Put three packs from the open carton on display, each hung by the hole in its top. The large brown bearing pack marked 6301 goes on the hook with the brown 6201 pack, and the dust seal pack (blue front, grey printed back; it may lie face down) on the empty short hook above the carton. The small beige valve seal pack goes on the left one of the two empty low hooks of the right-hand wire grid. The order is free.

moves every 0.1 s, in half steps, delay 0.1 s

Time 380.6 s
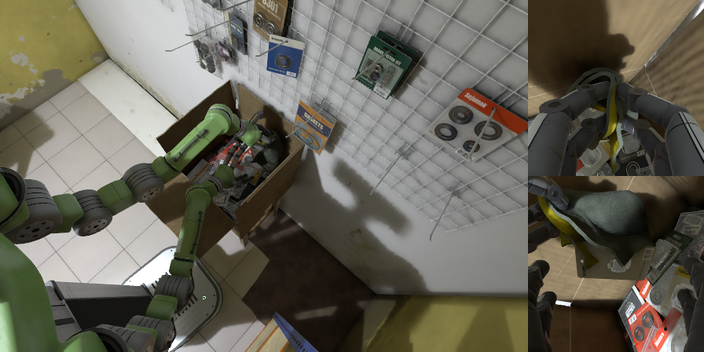C568 R489760367563534570516583446126t518426647i518574646m482574646r482426647e436740246 L510740380565575512542479412001t518507647i518490648m482491647r482509647e411713325

R512486528507512504500 L502480493501502498500
R513488526507512504500 L502480493
R510490522507510502500 L503480495
R505494511 L503482495
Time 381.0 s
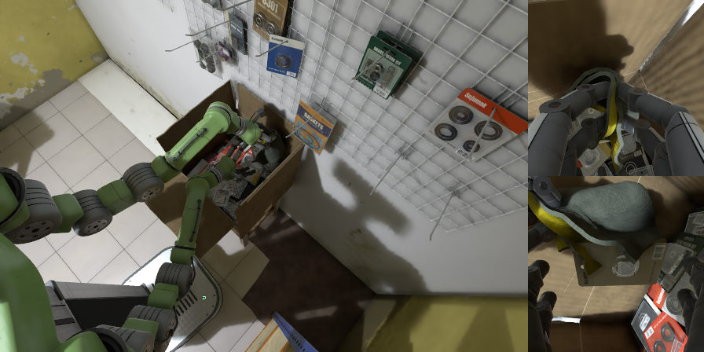C568 R491758373569532565509586449126t518426647i518574646m482574646r482426647e437737255 L511736379566574512541479411001t518507647i518490648m482491647r482509647e411712325

R502496501500502500500 L502486493
L500488494501500498500
L501490496
L499494498
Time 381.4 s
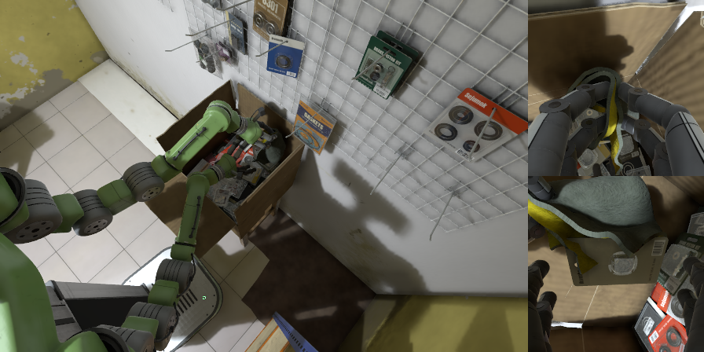C568 R492758374570531564508586449126t518426647i518574646m482574646r482426647e437736257 L512733378567574513540479411001t518507647i518490648m482491647r482509647e412711325

hold
hold
hold
hold
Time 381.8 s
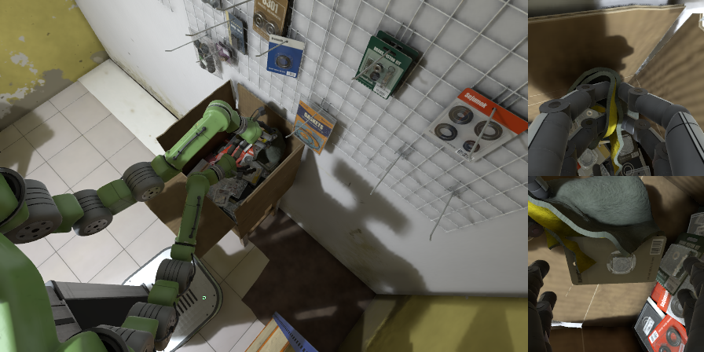C568 R492758374570532564508586449126t518426647i518574646m482574646r482426647e437736257 L512733378567574513540479411001t518507647i518490648m482491647r482509647e412711325

hold
hold
R499500498502502499500
R505504505505508497500
R513508511510514491500
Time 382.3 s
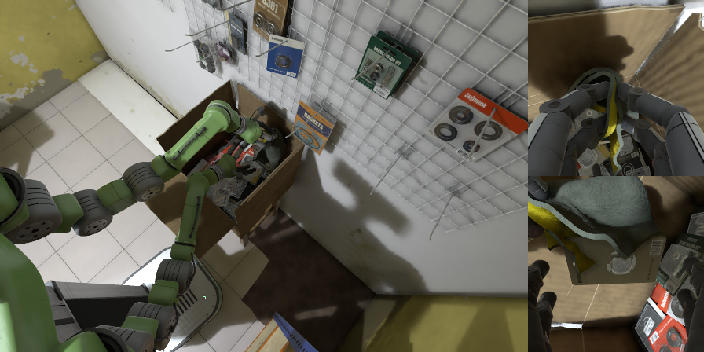C568 R492758374571531564508586450126t518426647i518574646m482574646r482426647e437736257 L512733378567574513540479411001t518507647i518490648m482491647r482509647e412711325

R516510514511514489500
R516510514508512492500
R518506512505508497500
R520502511i500498501m500498501r500501500
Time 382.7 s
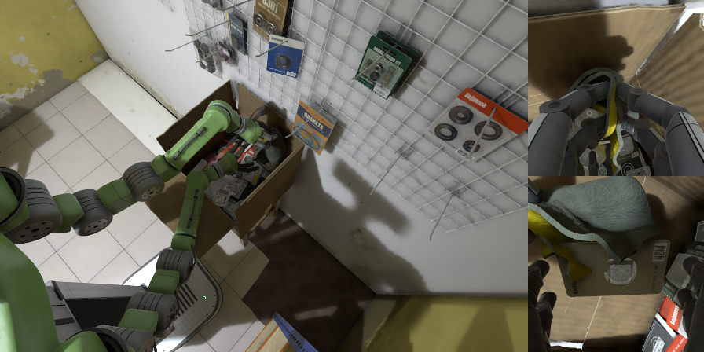C568 R496760378578522558509589455126t518426647i518574646m482574646r482426647e437733265 L512733379567574513540479411001t518507647i518490648m482491647r482509647e412711325

R521500509t500501500i500499501m500499501
R518500506i500499500m500499500
R511500501
hold
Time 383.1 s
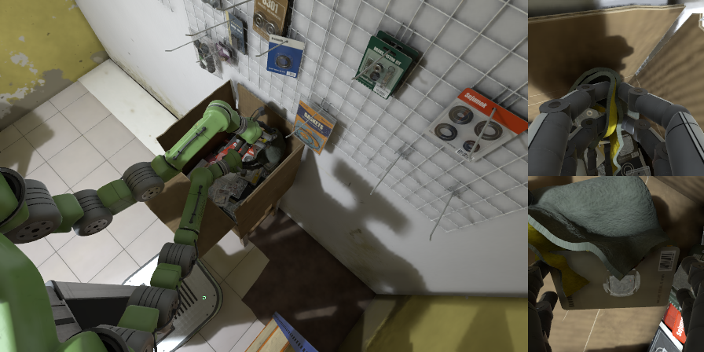C568 R500761380579521558509589456126t518427647i518573647m482573647r482427647e439730269 L512733378567574513540479411001t518507647i518490648m482491647r482509647e412711325

hold
Rt500502500i500497500m500497500r500502500
Rt500508500i500492500m500491500r500508500
Rt500511500i500488500m500488500r500511500
Rt500510500i500495500m500495500r500510500
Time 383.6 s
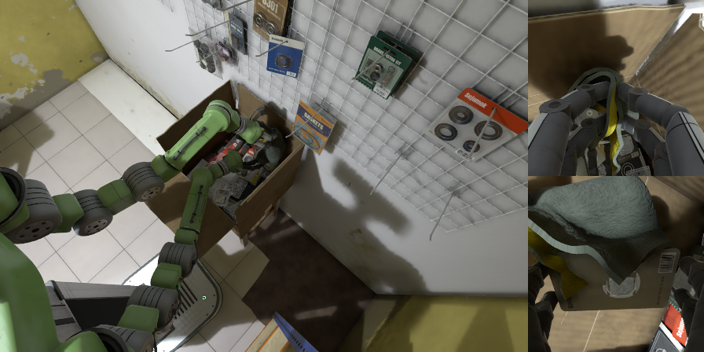C568 R500761380579521558509589456122t518431647i518569647m482568647r482431647e439730269 L512733378567574513540479411001t518507647i518490648m482491647r482509647e412711325

Ri500496500r500503500
Rt500499501i500493501m500491502r500505501
Rt500508502i500476502m500473502r500519502
Rt500520503i500464500m500461500r500534501
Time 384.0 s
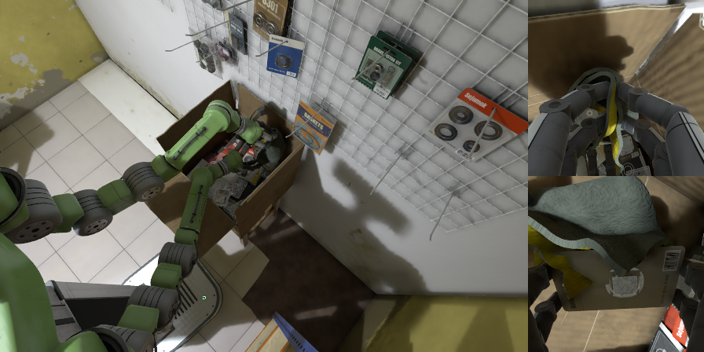C568 R500761380579521558508589456109t518437647i518562647m482564647r482438647e439730269 L512733378567574513540479411001t518507647i518490648m482491647r482509647e412711325

Rt500525503i500465500m500462500r500538501
Ri500468500m500465500
Rt500522503i500471501m500468501r500535501
Rt500520502i500473501m500470501r500532501
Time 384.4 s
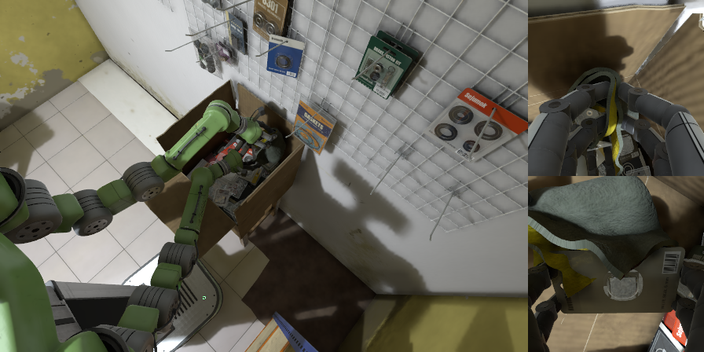C568 R500761380579521558508589456103t518437648i518556647m482558647r482440647e439730269 L512733378567574513540479411001t518507647i518490648m482491647r482509647e412711325

Rt500518502i500476501m500473501r500529501
Rt500517503i500478502m500475502r500526502
Rt500515502i500481502m500478502r500523502
Rt500513502i500483502m500480502r500521502
Rt500512502i500483502m500480502r500520502
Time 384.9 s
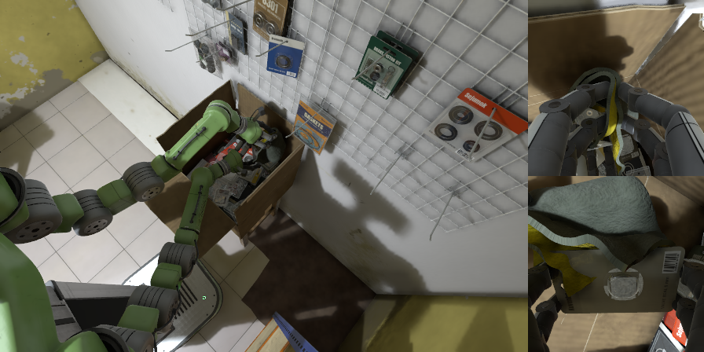C568 R500761380579521558508589456105t518436647i518558647m482559647r482439647e439730269 L512733378567574513540479411001t518507647i518490648m482491647r482509647e412711325

hold
Rt500514503
Ri500481502m500478502r500522503
Rt500516503i500479502m500477502r500523503
Rt500518502i500477501m500474501r500526502
Rt500520502i500474501m500471501r500530501
Rt500520502i500472501m500470501r500531501
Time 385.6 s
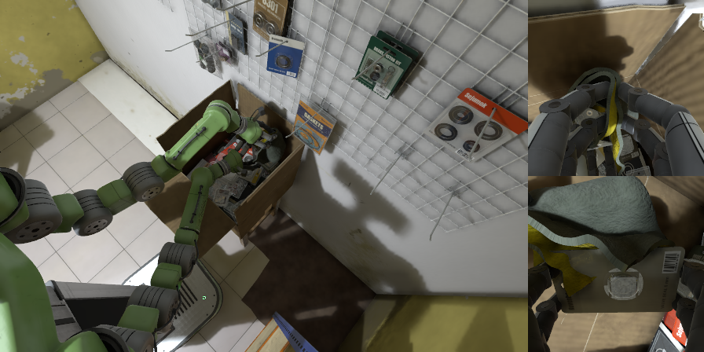C568 R500761380579521558508589456105t518437648i518558647m482559647r482439647e439730269 L512733378567574513540479411001t518507647i518490648m482491647r482509647e412711325

Rt500518502i500474501m500471501r500529501
Rt500517502i500475501m500472501r500527501
hold
Rt500515503i500477502m500474502r500525502
Rt500514502i500479502m500476502r500524502
Ri500480502m500477502r500523502
Rr500523502
Rt500514502
Rm500477502r500522502
Rt500515502r500523502
hold
hold
Ri500479502m500476502r500524502
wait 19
R501498496
R500498492 L498496499
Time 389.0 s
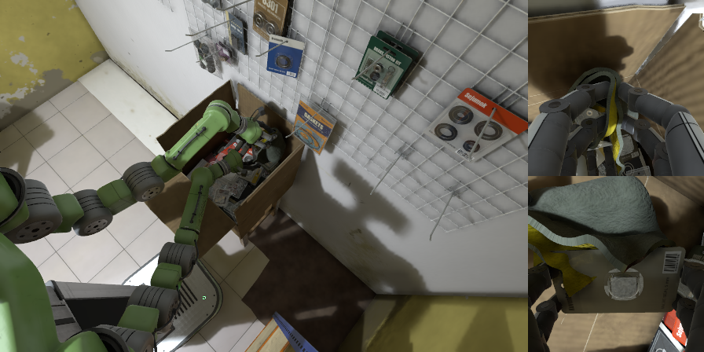C568 R500761380579521558508589456105t518437647i518558647m482559647r482440647e439730269 L512733378567574513540479411001t518507647i518490648m482491647r482509647e412711325

R501498487 L496496501
R500498485 L496496501
R502496485 L496496501
R502496485 L496494501
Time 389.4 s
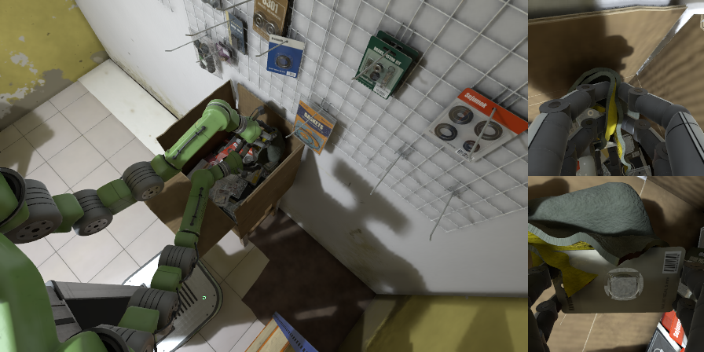C568 R501761378578522558508589456105t518437647i518558647m482559647r482440647e439731267 L511732379567574513540479411001t518507647i518490648m482491647r482509647e412710326

R502498485t500518502i500472500m500470500r500529500 L496494501
R502500485t500520501 L497494503
R505498486 L497494503
R503498487t500518501i500476500m500474500r500526501 L496492501
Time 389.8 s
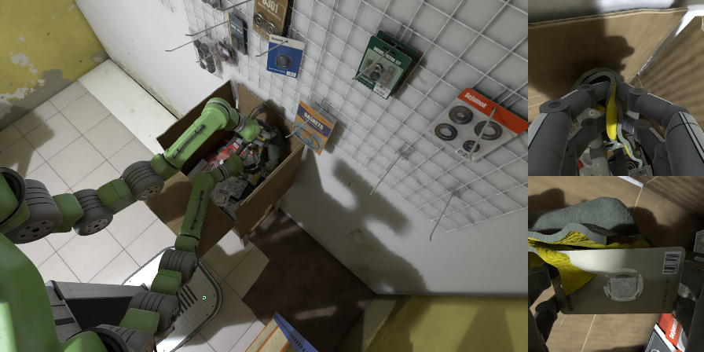C568 R501760376578522558509589456103t518437647i518556647m482557646r482440647e439733264 L511732380567574513540479411001t518507647i518490648m482491647r482509647e412710326

R501500487t500514502i500482501m500480501r500521502 L496488501
R499500488t500511502i500488501m500485502r500516502 L496484501
R498500486t500509502i500493501m500490502r500512502 L499480502
R498502486t500507501i500495501m500493501r500510501 L499480502
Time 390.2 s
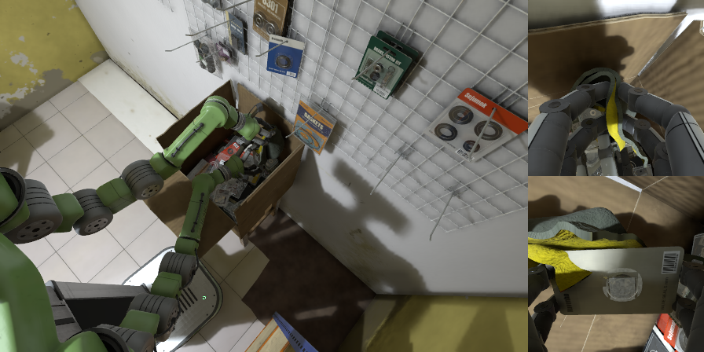C568 R502760374578521558509589455105t518435646i518556647m482557646r482438646e439734262 L510730381567574512540478411001t518507647i518490648m482491647r482509647e412709326

R498504486t500506501i500497501m500495501r500508501 L498480501
Rt500506501i500498500m500496500r500507501 L498482501
R497508490t500506501i500499500m500498500r500506501
Ri500500501
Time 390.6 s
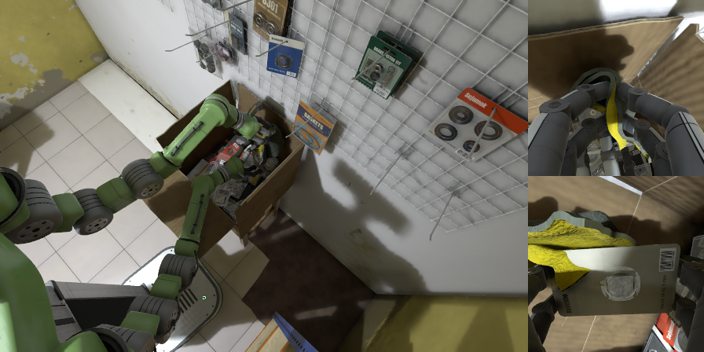C568 R501759373578521558509589455108t518432645i518556647m482557646r482439646e439735261 L510729381566574512540478411001t518507647i518490648m482491647r482509647e412708327

R498508492502500499500t500506502i500501500m500500501r500502501
Ri500501500
Rt501508502i500499500m500498501r500503501
Rt501512503i500494501m500492501r500510502
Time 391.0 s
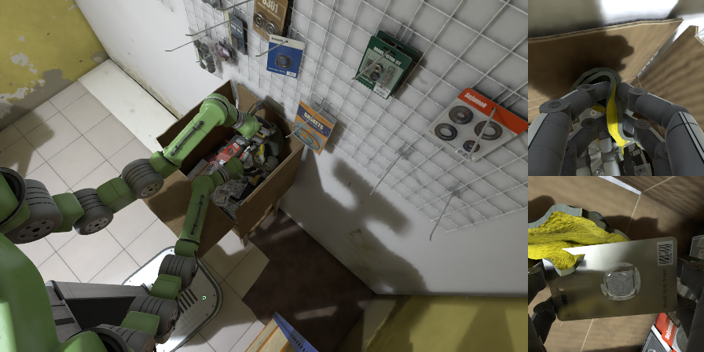C568 R501760373578521559510589455109t518432646i518557647m482559647r482438646e439735260 L510728381567574512540478411001t518507647i518490648m482491647r482509647e412708327

Rt501515503i500490501m500488501r500513502
Rt500516503i500485501m500483501r500518502 L500492500
Rt500515502
Ri500488500m500486501r500514501
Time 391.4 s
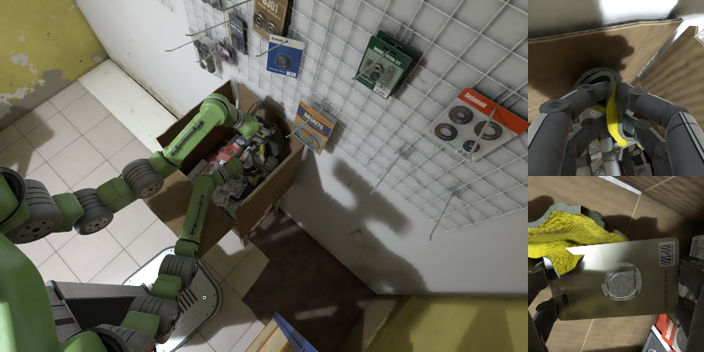C568 R501760373578521559510589455105t519434646i518555647m482556646r482441647e439735260 L510728381567574512540478411001t518507647i518490648m482491647r482509647e412708327

Rt500512501i500491500m500489501r500511501
Rt500511501i500493500m500491501r500509501
R499498496t500509502i500494501m500492502r500506501
Rt500508502i500496501m500494502r500505501
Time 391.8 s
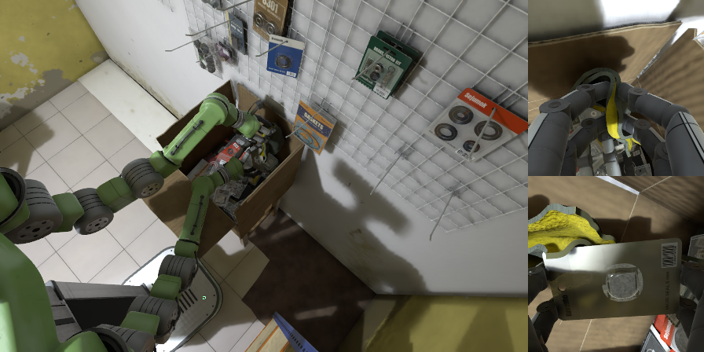C568 R501761372578521558509589455105t518435645i518555646m482557646r482442646e439736260 L510728381567573513540479411001t518507647i518490648m482491647r482509647e412708327

Rt500507502i500496501m500494501r500504501
Ri500497501m500494501r500503501
Rt500506502m500494501
Rt500506501m500495501
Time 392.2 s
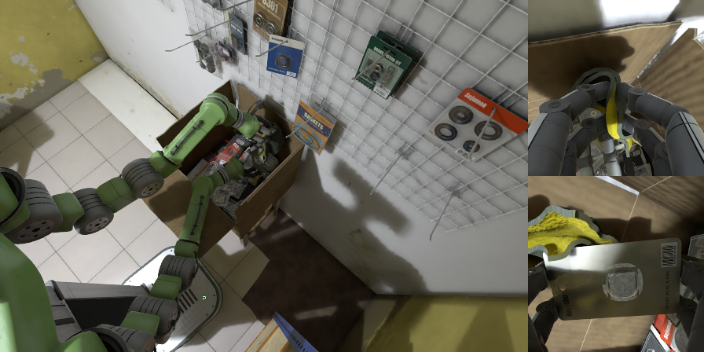C568 R501761372578521558509589456107t518434646i518557647m482558646r482441647e439736260 L510728381567573513540479411001t518507647i518490648m482491647r482509647e412708327

Ri500497500r500503500
hold
hold
Rm500496501
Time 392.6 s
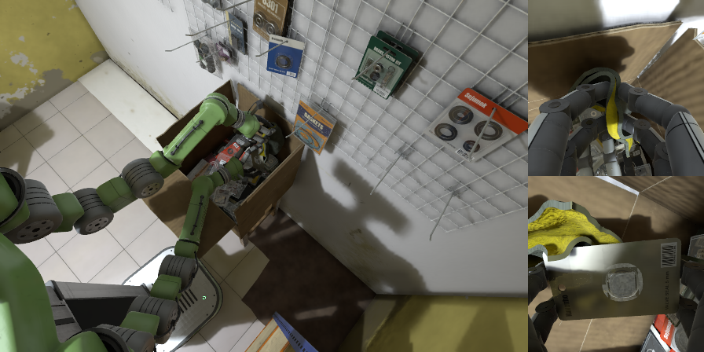C568 R501761372578521558509589456107t518434645i518557646m482558646r482441646e439736260 L510728381567573513540479411001t518507647i518490648m482491647r482509647e412708327

hold
hold
hold
hold
